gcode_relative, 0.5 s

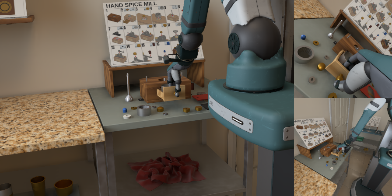R 92 -481 915, 0 0 -100, 3 -100 0, 24, tips 15 29 124, 20 67 125, 3 68 125. Base. Camera 507 747 1273, -23 -93 -28, -97 25 -5

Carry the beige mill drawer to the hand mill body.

G91 G1 X-16.5 Y-5.4 Z-15.6 A-0.2 B0.0 C-2.0 S9.0
